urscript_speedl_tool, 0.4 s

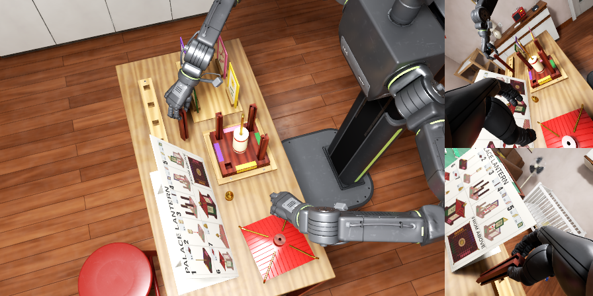R -111 1045 627, -1 100 0, -68 0 -73, 16, tips 13 25 104, 20 54 105, 5 54 105, -8 36 47, -18 35 43. L 177 1013 310, 0 100 0, 61 0 -79, 49, tips 13 -8 104, 20 -71 106, 5 -70 105, -8 -34 56, -18 -33 50. Base. Camera 1296, 1 90 44, 100 -1 0

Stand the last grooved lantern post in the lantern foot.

speedl(in_tool([0.175, -0.037, 0.008, 0.01, -0.01, -1.23]), a=5) # right
rq_move(251) # right
set_thumb([0.000, 0.000, 0.000]) # right
set_index([0.000, 0.000, 0.000]) # right
set_middle([0.000, 0.000, 0.000]) # right
set_ring([0.000, 0.000, 0.000]) # right
set_little([0.000, 0.000, 0.000]) # right
speedl(in_tool([0.000, 0.000, 0.000, 0.00, 0.00, 0.00]), a=5) # left
rq_move(98) # left
set_thumb([0.000, 0.000, 0.000]) # left
set_index([0.000, 0.000, 0.000]) # left
set_middle([0.000, 0.000, 0.000]) # left
set_ring([0.000, 0.000, 0.000]) # left
set_little([0.000, 0.000, 0.000]) # left
set_base([0.000, 0.000, 0.000])
